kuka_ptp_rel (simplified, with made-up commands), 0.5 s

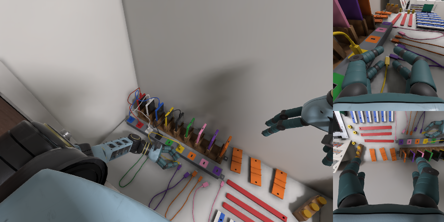R joints 94 36 -80 102 -84 101 157, 453 -110 427, 0 0 -100, 0 100 0, 112, tips 19 -66 131, 19 66 131, -19 66 131, -19 -66 131. L joints 3 29 -25 50 126 -66 -40, 380 179 29, 30 -91 -30, -95 -31 0, 19, tips 19 18 130, 19 -17 131, -19 -17 131, -19 17 131. Torso joints 878. Base. Camera 116 44 772, 52 36 -78, 57 -82 0

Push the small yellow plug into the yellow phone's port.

R: PTP_REL {A1 0.00, A2 -0.01, A3 0.00, A4 -0.05, A5 0.00, A6 0.01, A7 -0.04}
L: PTP_REL {A1 -4.44, A2 0.57, A3 0.76, A4 5.75, A5 3.62, A6 7.16, A7 0.58}
L: SET_thumb({thumb_x 0.0, thumb_y 2.6, thumb_z 1.0})
L: SET_index({index_x 0.0, index_y -6.0, index_z 1.6})
L: SET_middle({middle_x 0.0, middle_y -7.8, middle_z 2.3})
L: SET_ring({ring_x 0.0, ring_y 8.0, ring_z 2.3})
